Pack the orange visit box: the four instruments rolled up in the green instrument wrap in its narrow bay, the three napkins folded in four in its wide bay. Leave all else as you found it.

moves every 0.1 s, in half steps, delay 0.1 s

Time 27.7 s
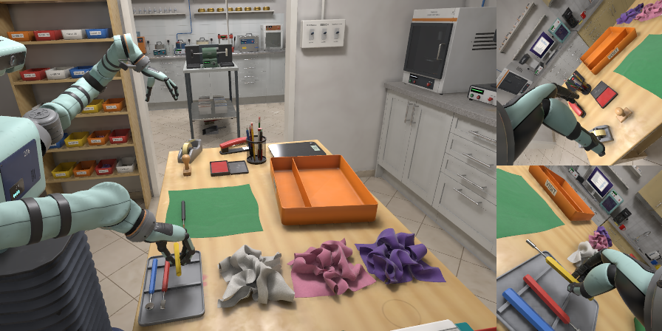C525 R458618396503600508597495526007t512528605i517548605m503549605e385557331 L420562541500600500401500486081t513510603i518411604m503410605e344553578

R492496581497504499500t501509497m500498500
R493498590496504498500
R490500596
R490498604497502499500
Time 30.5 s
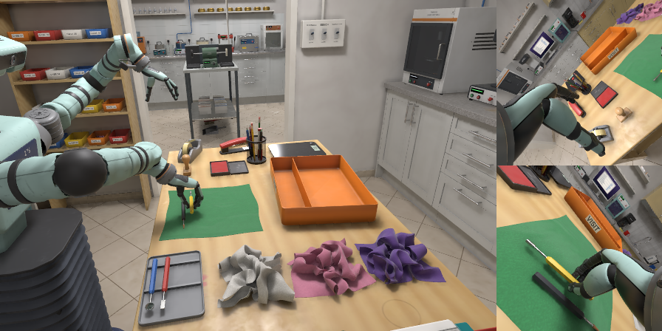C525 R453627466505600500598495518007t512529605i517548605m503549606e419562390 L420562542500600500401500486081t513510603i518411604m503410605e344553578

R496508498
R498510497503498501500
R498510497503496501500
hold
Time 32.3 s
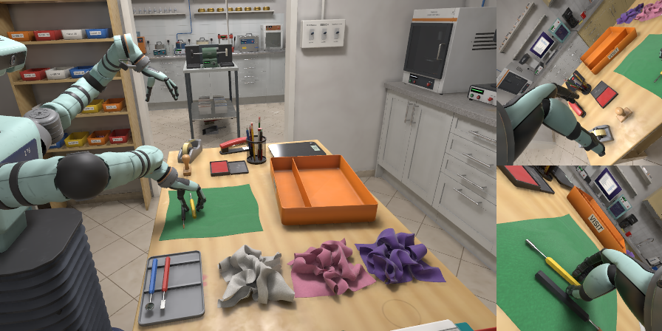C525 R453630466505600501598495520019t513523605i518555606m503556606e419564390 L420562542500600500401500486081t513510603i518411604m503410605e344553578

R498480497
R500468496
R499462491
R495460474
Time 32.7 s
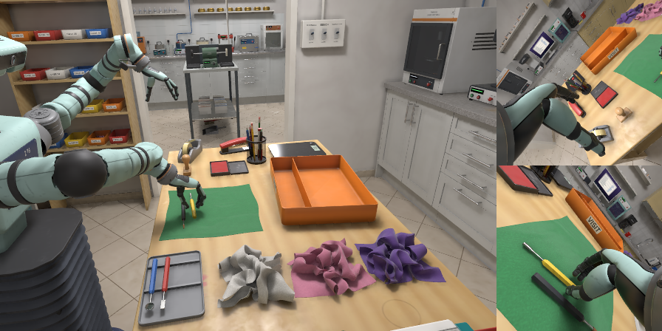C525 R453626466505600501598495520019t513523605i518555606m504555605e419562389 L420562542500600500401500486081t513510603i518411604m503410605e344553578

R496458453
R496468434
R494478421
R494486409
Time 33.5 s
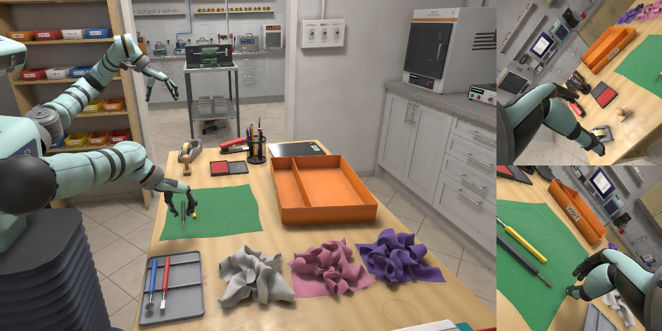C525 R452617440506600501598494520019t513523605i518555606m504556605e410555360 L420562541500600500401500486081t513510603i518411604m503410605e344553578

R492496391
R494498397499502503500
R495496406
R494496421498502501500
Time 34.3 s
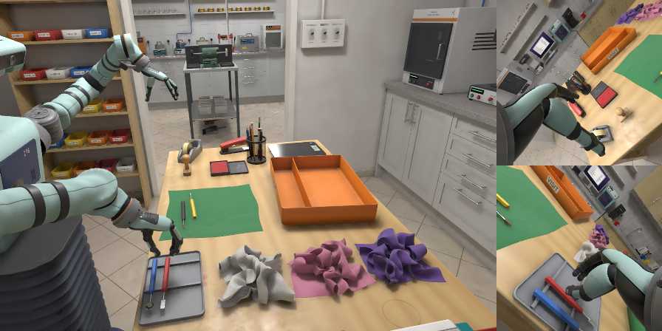C525 R450618398505600501598495518019t513523605i518555606m504556605e386555332 L420562541500600500401500486081t513510603i518411604m503410605e344553578

R501524483
R499514491
hold
hold
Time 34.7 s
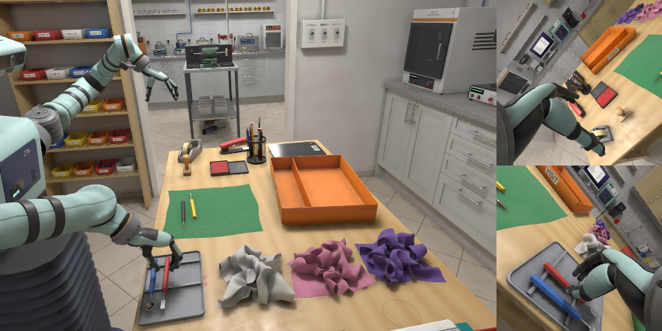C525 R450623394505600501598495517019t513523605i518555606m504556605e384557331 L420562541500600500401500486081t513510603i518411604m503410605e344553578

hold
hold
hold
R498496501
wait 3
R497502499
R497506499
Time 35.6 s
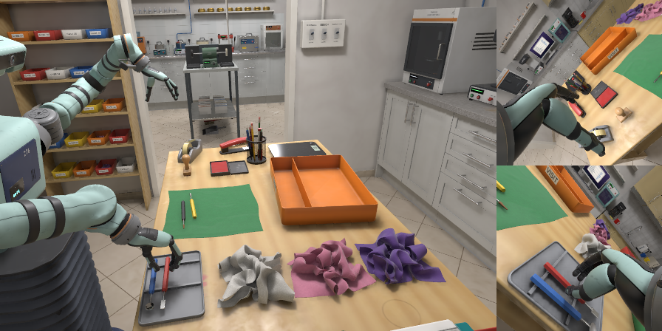C525 R450623394505600501598495517019t513523605i518555606m504556605e384557331 L420562541500600500401500486081t513510603i518411604m503410605e344553578

R498508501
R498512501
R497514499
R497512499
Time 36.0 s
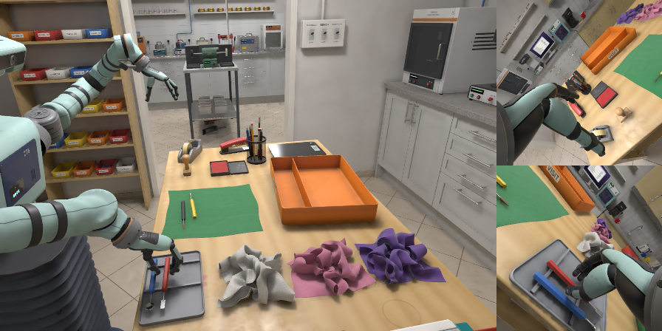C525 R450626394505600501598495517019t513523605i518555606m504556605e385558331 L420562541500600500401500486081t513510603i518411604m503410605e344553578

R498510501
R498506501
hold
hold
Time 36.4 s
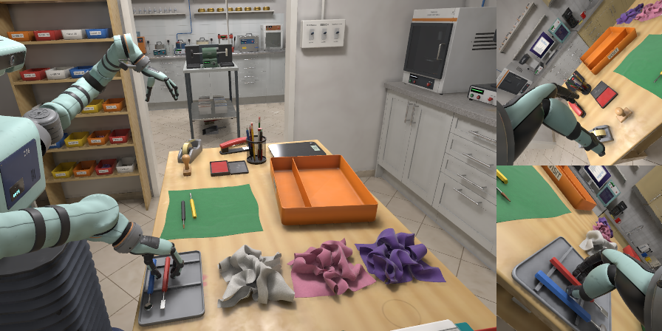C525 R450628394505600501598495517019t513523605i518555606m504556605e386559331 L420562541500600500401500486081t513510603i518411604m503410605e344553578

hold
Rt500507499i500494499m500496500
hold
Rt500506500i500495500m500496500
Rt500501500i500499500m500495500
Rt500499500i500501500
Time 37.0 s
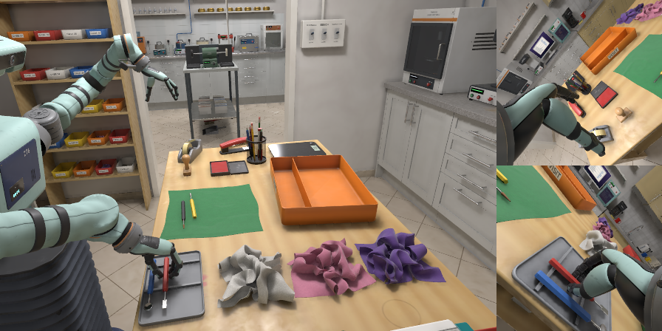C525 R450628394505600501598495517011t513528605i518551605m504552605e386559331 L420562541500600500401500486081t513510603i518411604m503410605e344553578

Rt500503499i500498500m499500500
Rt501509498i500495499m500500499
Rt501510497
Ri500495498m500498499
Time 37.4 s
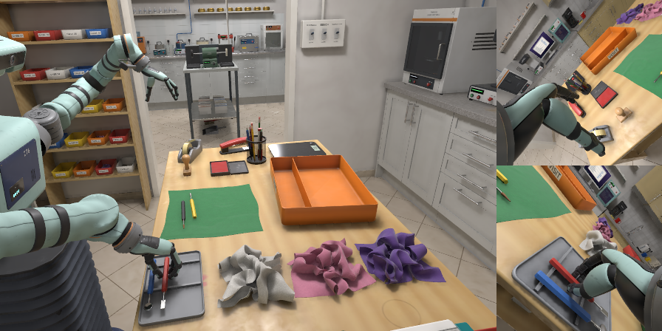C525 R450628394505600501598495517010t513528605i518550606m503551605e386559331 L420562541500600500401500486081t513510603i518411604m503410605e344553578

Rt500507498
Ri499494498m500497499
hold
hold
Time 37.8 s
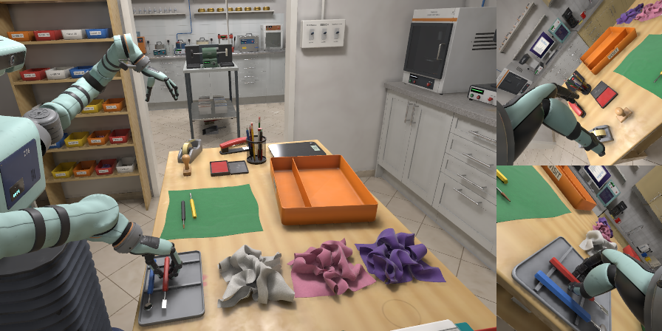C525 R450628394505600501598495517008t513530604i518550605m503551605e386559331 L420562541500600500401500486081t513510603i518411604m503410605e344553578

R497494499
R499488498
R500482500
R500476500
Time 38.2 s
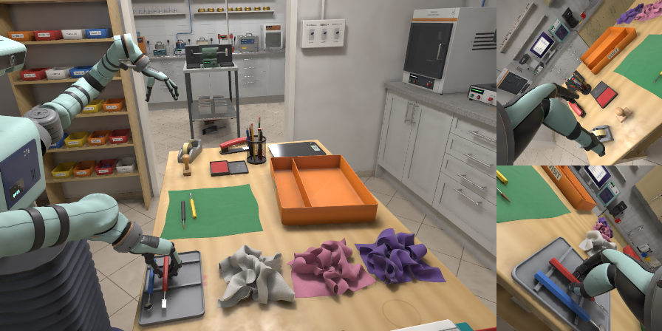C525 R450628394505600501598495517008t512530604i517550605m504551605e386559331 L420562541500600500401500486081t513510603i518411604m503410605e344553578

R500476500
R500476504
R500474519
R501472535
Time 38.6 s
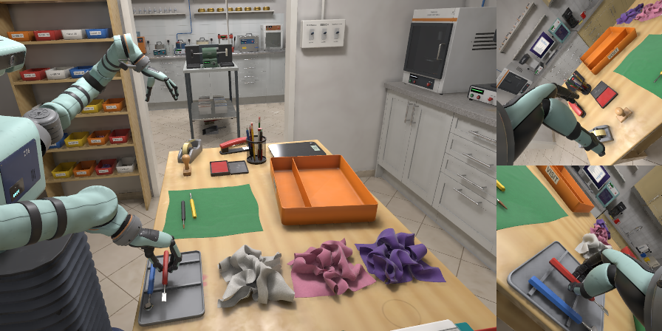C525 R450623395505600501598495517008t512530604i517550605m504551605e385557331 L420562541500600500401500486081t513510603i518411604m503410605e344553578

R501472554
R503476567e547486544
R503486572500498500500e551490550
R505492575e553498554
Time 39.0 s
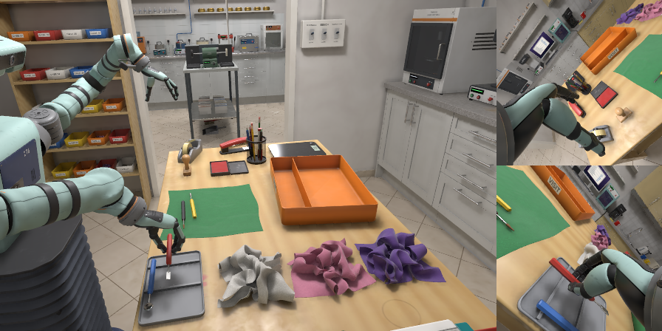C525 R451618404505600501598495517008t512530604i517550605m504551605e392555337 L420562541500600500401500486081t513510603i518411604m503410605e344553578

R511494583e559504562
R514496588
R516500596
R518502602
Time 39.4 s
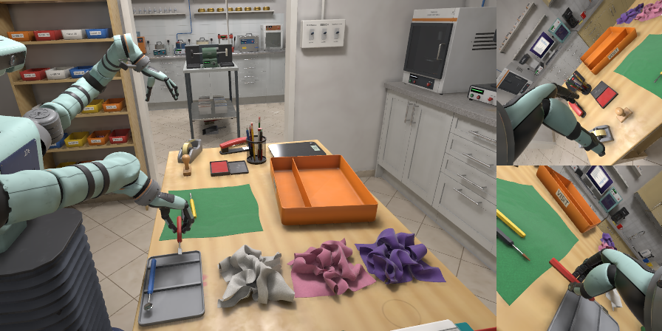C525 R453617421505600501598495518008t512530604i517550605m504551605e404555351 L420562541500600500401500486081t513510603i518411604m503410605e344552578

R518502602
R516502596501498497500
R514502588
R510502579502498499500
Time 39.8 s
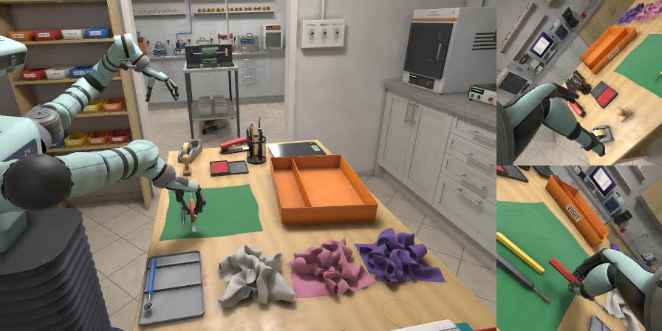C525 R458619446505600500598495518008t512530604i517550605m504551605e414557371 L420562542500600500401500486081t513510603i518411604m503410605e344553578

R506506565
R502510551
R500520538
R498528530
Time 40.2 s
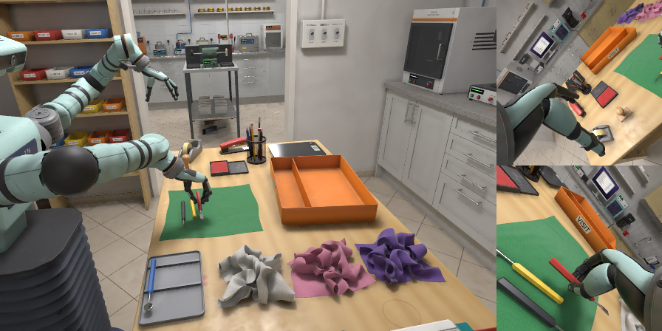C525 R460620462505600501598495519008t512530604i517550605m504551605e418559386 L420562542500600500401500486081t513510603i518411604m503410605e344553578

R497526521
R498520511
R498510504
hold
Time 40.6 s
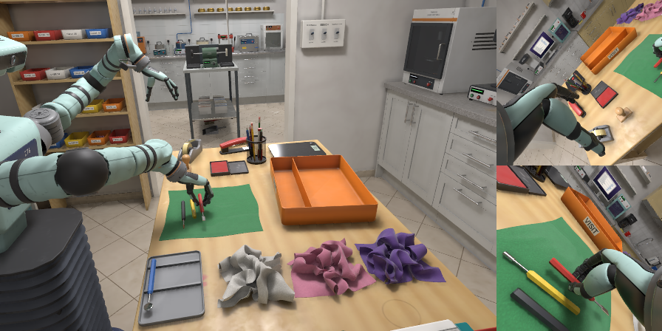C525 R460627467505600501598495519008t512530604i517550605m504551605e419563391 L420562542500600500401500486081t513510603i518411604m503410605e344553578

hold
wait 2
R500496496
hold
hold
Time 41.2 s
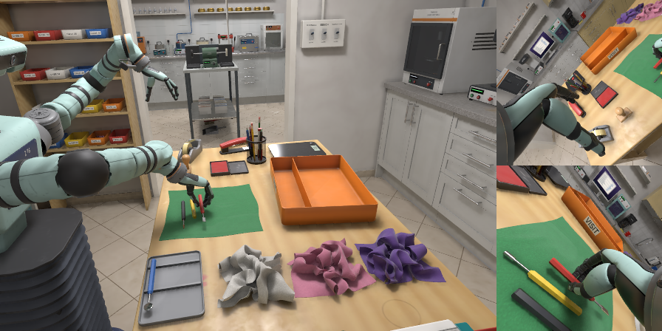C525 R460627467505600501598495519008t512530604i517550605m504551605e419563391 L420562542500600500401500486081t513510603i518411604m503410605e344553578

hold
R498500497
R496502498
R493504497500502500500
R493504497
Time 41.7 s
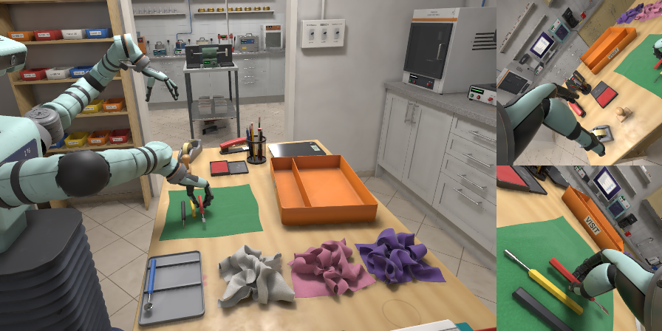C525 R460628467505600501598495519008t512530604i517550605m504551605e419564391 L420562542500600500401500486081t513510603i518411604m503410605e344553578

R494506499500502500500
R494506499500504500500
R496504498
R498502497
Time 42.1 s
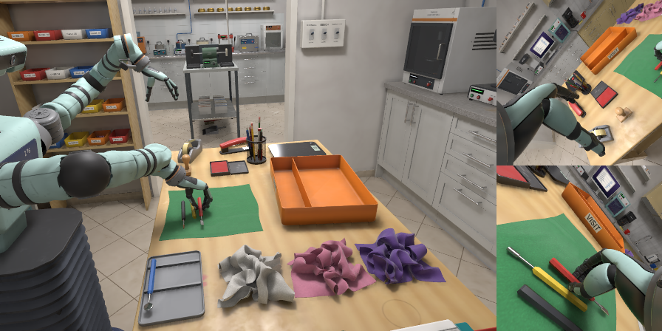C525 R459630467505600501598495517008t512530604i517550605m504551605e419565392 L420562542500600500401500486081t513510603i518411604m503410605e344553578

R498500497
hold
hold
hold
Rt501503499i500497499m500499499
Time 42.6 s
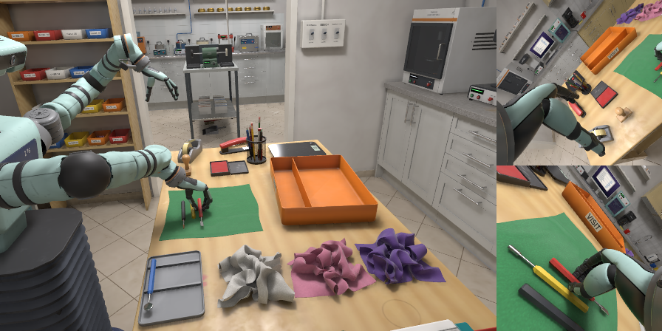C525 R459630467505600501598495517008t512530604i517550605m504551605e419565392 L420562542500600500401500486081t513510603i518411604m503410605e344553578

Rt501500500i500499500m500499500
R499496498t500499500i500501500m500501500
Rt500499500i500502500m500502500
R501496497t500498500i500503500m500503500
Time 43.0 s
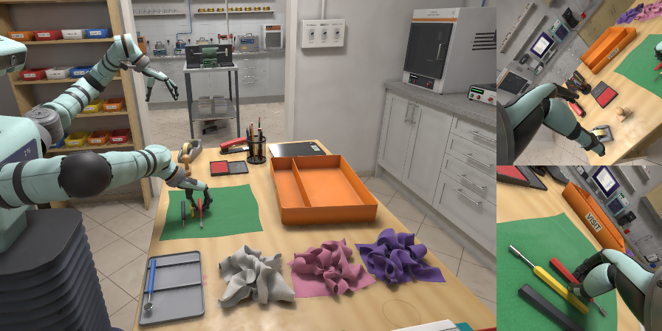C525 R459630467505600501598495517010t512528604i517551606m504551605e419565392 L420562542500600500401500486081t513510603i518411604m503410605e344553578

R502496499502502499500t500497500i500503500m500504500
Rt500496500i500503500m500502500
Rm500501500
hold
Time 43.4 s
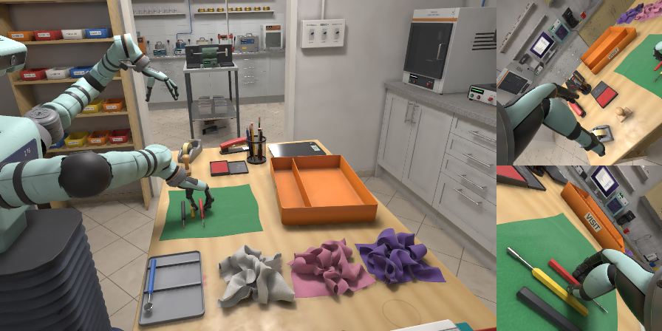C525 R459630467505600501599495516016t512525604i517554605m504555605e419565392 L420562542500600500401500486081t513510603i518411604m503410605e344553578

hold
hold
R499488498
R499478498
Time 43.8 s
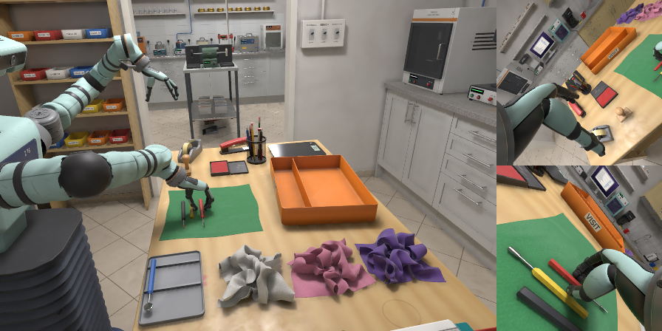C525 R459630467505600501599495516018t512524604i517555605m504555605e419565392 L420562542500600500401500486081t513510603i518411604m503410605e344553578

R498470497
R497464492498498501500
R499460479m500501500
R498460463500500500500
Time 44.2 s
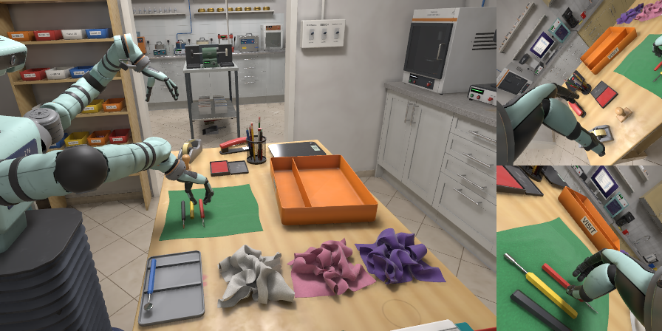C525 R459623466505600501598495517018t512524604i517555605m504555605e419561391 L420562542500600500401500486081t513510603i518411604m503410605e344553578

R494468442
R490474425
R485484417
R480490413
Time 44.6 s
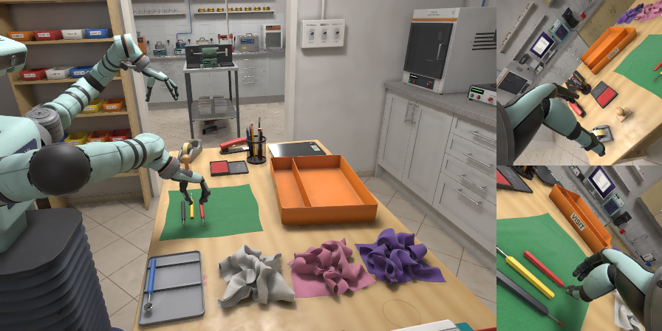C525 R458617453506600501598494517018t512524604i517555605m503555605e416556380 L420562541500600500401500486081t513510603i518411604m503410605e344553578

R474494407500498500500
R469494403
R464494399
R461496399
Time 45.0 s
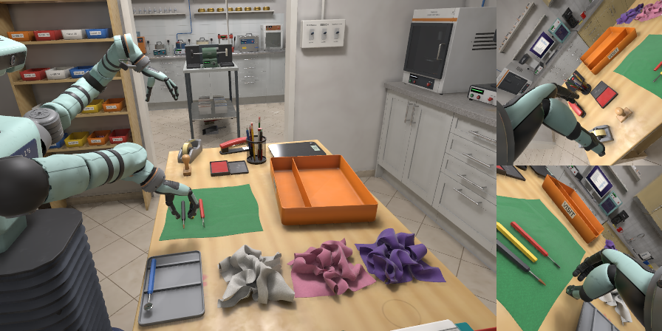C525 R454616436506600502598493518018t512524604i517555605m503555605e410554361 L420562542500600500401500486081t513510603i518411604m503410605e344553578

R463496401
R465496404498498501500
R467498412
R472500418
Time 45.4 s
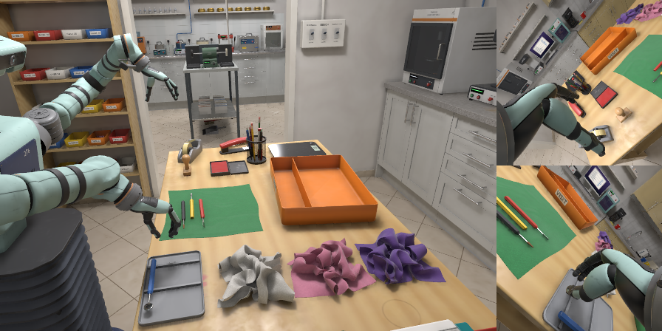C525 R446616415507600502598493518018t512524604i517555605m503555605e396553341 L420562541500600500401500486081t513510603i518411604m503410605e344553578

R481498429
R489500443499498503500
R494514454
R499528461
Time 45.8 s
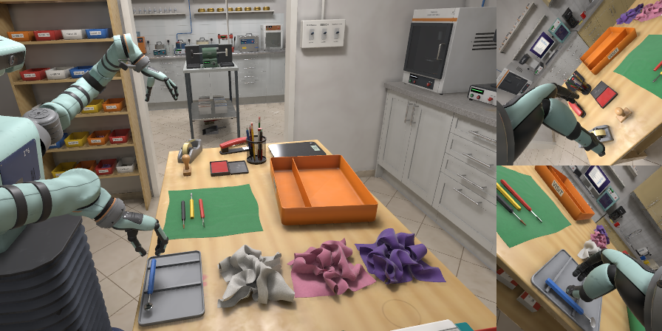C525 R442616398506600501598494519018t512524604i517555605m503555605e382554330 L420562541500600500401500486081t513510603i518411604m503410605e344553578

R499530472
R499524484
R500510493
R498502497
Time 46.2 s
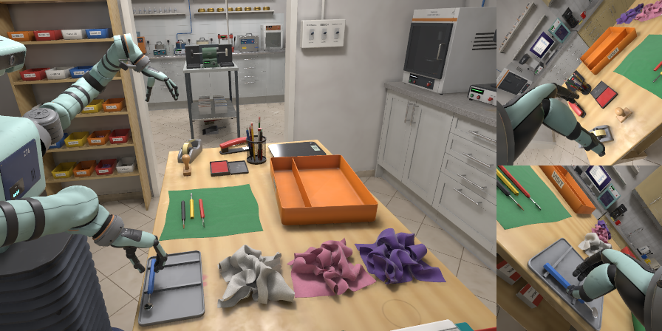C525 R442623393505600501598495520018t512524604i517555605m503555605e379556328 L420562541500600500401500486081t513510603i518411604m503410605e344553578

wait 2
R498496501
hold
R499496503
R499496503
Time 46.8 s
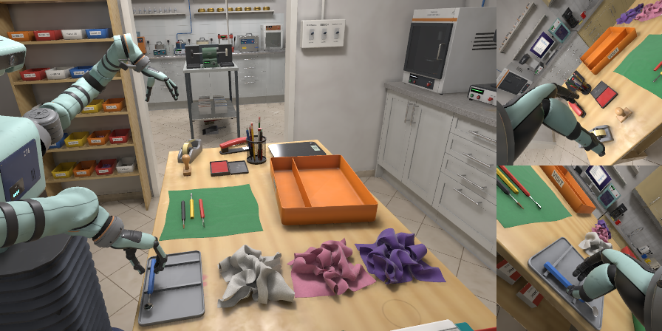C525 R442623393505600501598495519018t512524604i517555605m503555605e379556328 L420562541500600500401500486081t513510603i518411604m503410605e344553578

hold
hold
R497500499
R497504499
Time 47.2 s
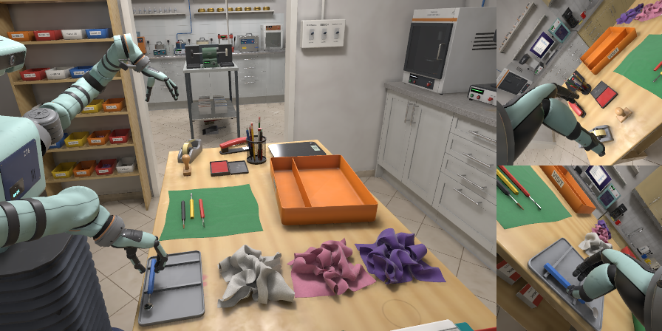C525 R442623393505600501598495519018t512524604i517555605m503555605e379556328 L420562541500600500401500486081t513510603i518411604m503410605e344553578

R497510499
R497514499499502498500
R497514499
R497514499
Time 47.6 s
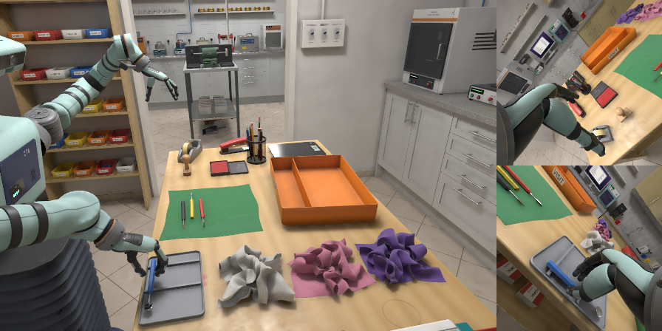C525 R442626393506600501598494519018t512524604i517555605m503555605e380557328 L420562541500600500401500486081t513510603i518411604m503410605e344553578

R497510499
R497506499
R497502499
hold
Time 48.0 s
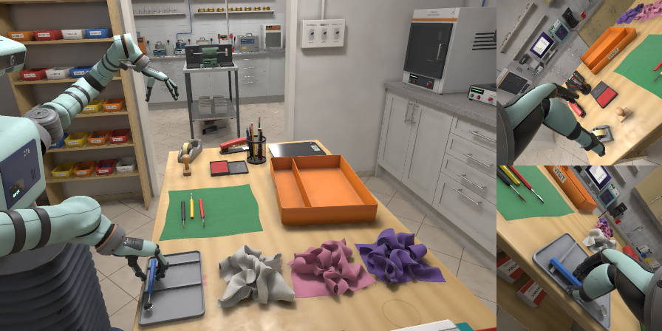C525 R442628393506600501598494519018t512524604i517555605m503555605e381558328 L420562541500600500401500486081t513510603i518411604m503410605e344553578

hold
hold
hold
R497498499
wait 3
Rt500505500i500494500m500495500
hold
Rt500503500i500494500m500495500
Rt500498500i500494500m500495500
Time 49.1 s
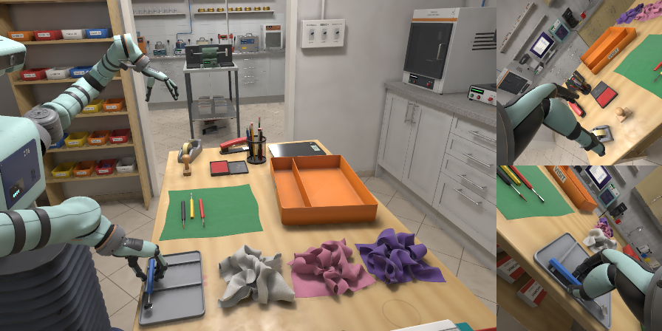C525 R442628393506600501598494519012t512527605i517551606m504552605e381558328 L420562541500600500401500486081t513510603i518411604m503410605e344553578

Ri500499500m500495500
Rt501502500i500498499m500499500
Rt501508498i500496498
Rt501511497i500494498m500500499
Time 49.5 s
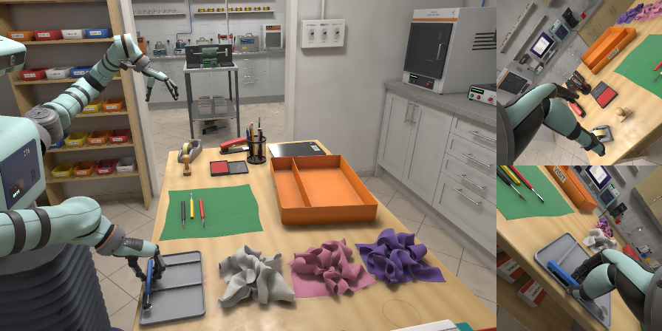C525 R442628393506600501598494519011t512524605i517548606m503548606e381558328 L420562541500600500401500486081t513510603i518411604m503410605e344553578

hold
Rt501508498m500498499
hold
hold
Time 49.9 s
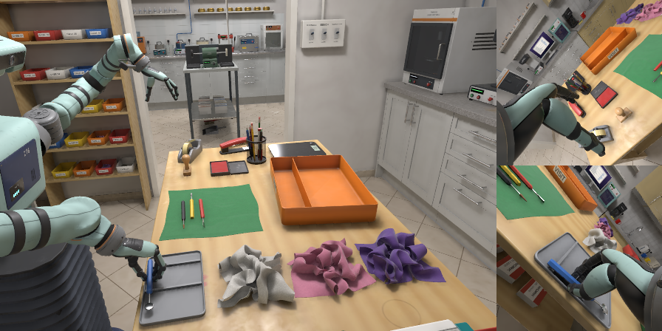C525 R442628393506600501598494519009t512527604i518548606m503550605e381558328 L420562541500600500401500486081t513510603i518411604m503410605e344553578

R497494499
R497490499
R497484499
R497480499
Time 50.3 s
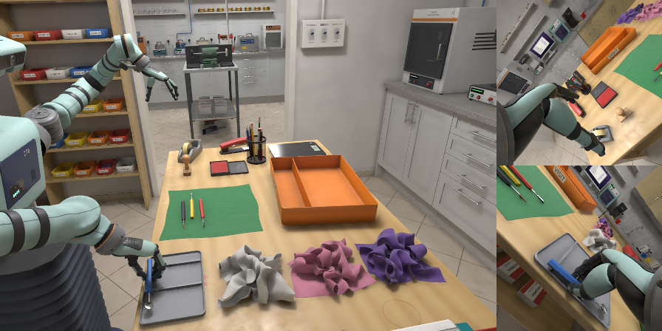C525 R442628393506600501598494519008t512528604i518547606m503549605e380558328 L420562541500600500401500486081t513510603i518411604m503410605e344553578

R497480499
R498478501
R501476509
R501474521
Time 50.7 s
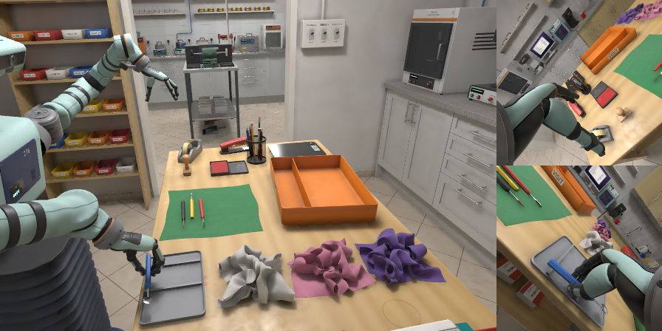C525 R442624393506600501598494519008t512528604i518547606m503549605e379556328 L420562541500600500401500486081t513510603i518411604m503410605e344553578

R503472541
R503472560
R506478572
R508486576500502500500
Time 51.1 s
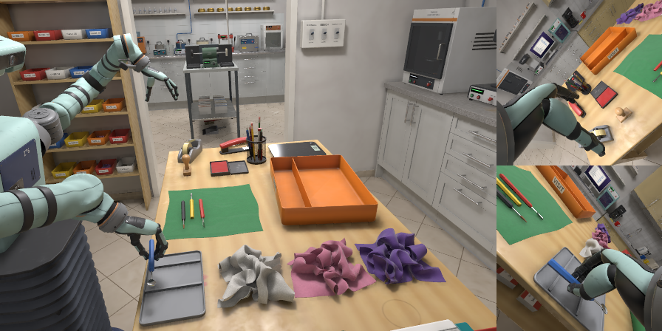C525 R442619399506600501598494519008t512528604i518547606m503549605e385555332 L420562541500600500401500486081t513510603i518411604m503410605e344553578

R514492581e570494569
R518496588500504500500
R522498598
R524500604502504499500
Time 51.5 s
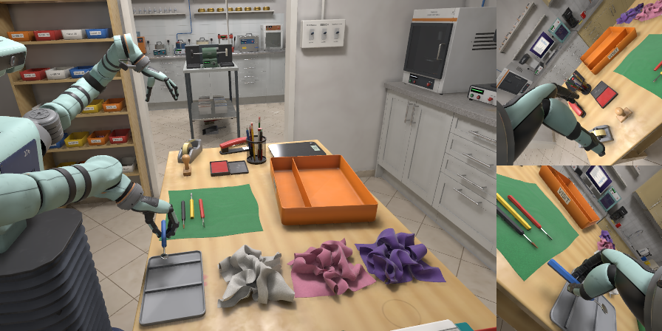C525 R446617419505600500598495517008t512528604i518547606m503549605e400554346 L420562541500600500401500486081t513510603i518411604m503410605e344553578

R526500604502504499500
R526498604502504499500
R525500598502504499500
R521502589502504499500
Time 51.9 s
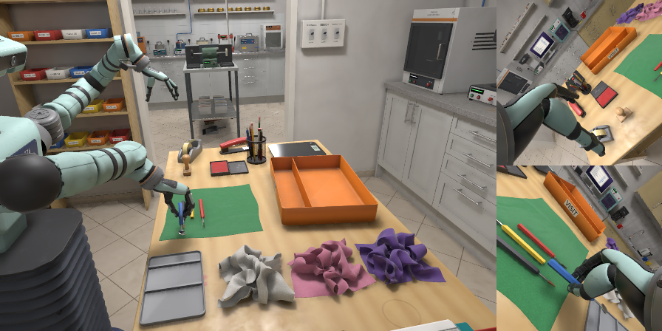C525 R452618443505600500599496514008t512528604i518547606m503549605e413555368 L420562541500600500401500486081t513510603i518411604m503410605e344553578

R514502574502504499500
R507506560
R504516547502502499500
R502526537
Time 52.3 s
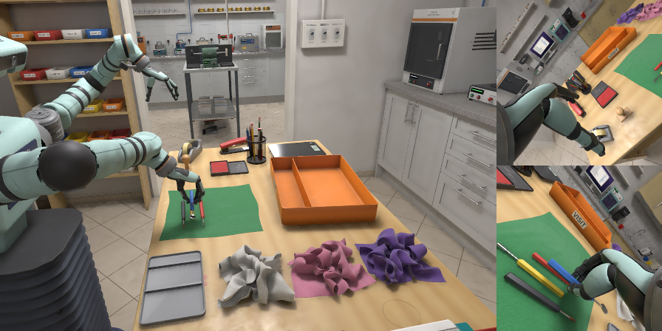C525 R456619460504600500599496511008t512528604i518547606m503549605e417557386 L420562542500600500401500486081t513510603i518411604m503410605e344553578

R501526523
R499520513
R498508504
R497500499t500506499i499493498m500497499
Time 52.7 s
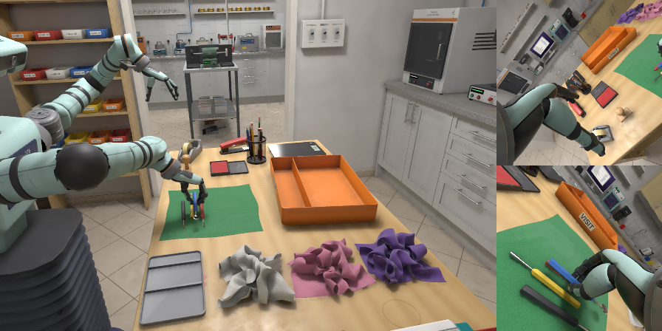C525 R456625467504600500599496510008t512528604i518547606m503549605e419561392 L420562542500600500401500486081t513510603i518411604m503410605e344553578

hold
hold
hold
hold
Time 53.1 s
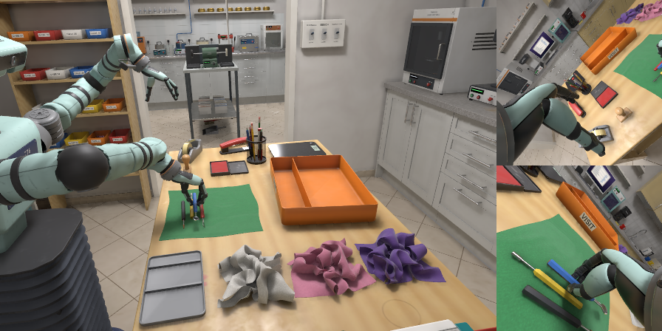C525 R456625467505600500599495510008t512527605i517547606m503548605e419561393 L420562542500600500401500486081t513510603i518411604m503410605e344553578

hold
R498496497
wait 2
R498502497
R498506497
R496506498501498497500
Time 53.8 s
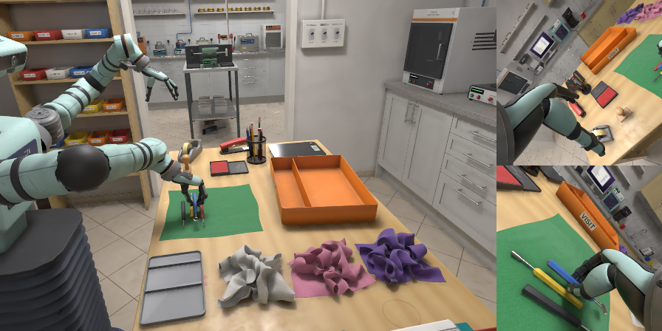C525 R456626467505600500599495510008t512527605i517546606m503548605e419561392 L420562542500600500401500486081t513510603i518411604m503410605e344553578

R496506498
hold
R499498498
hold
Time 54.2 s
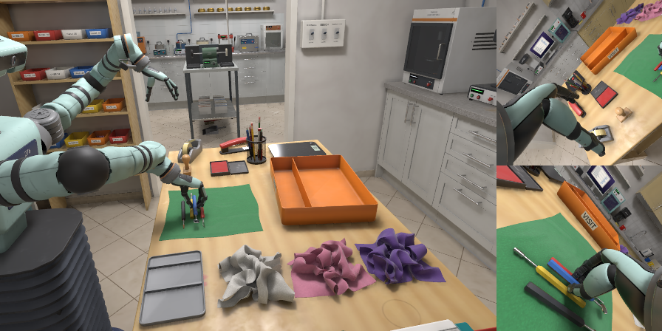C525 R456628467506600501599494511008t512527605i517546606m503548605e419562392 L420562542500600500401500486081t513510603i518411604m503410605e344553578

hold
Rt501506498i500496498m500499499
Rt500502500i500499500m500499500
Rt500499500i500501500m500501500
Rt500498500i500501500m500501500
Rt500498500i500502500m500502500
